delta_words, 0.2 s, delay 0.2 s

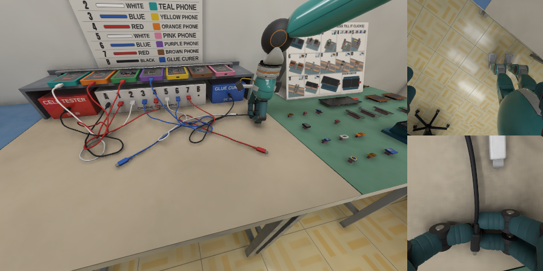R 178 257 404, 0 100 0, 6 0 100, 2, tips 0 -10 127, 12 9 129, -12 10 129. L -401 -235 -157, 0 100 0, 70 0 72, 126, tips 0 75 145, 12 -74 147, -12 -74 147. Base. Head -46 39. Camera 255, 0 63 78, 100 0 0

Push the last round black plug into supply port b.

R up 17 close 2t500513492i500489494m500488494 L right 0 B500500500 E501500
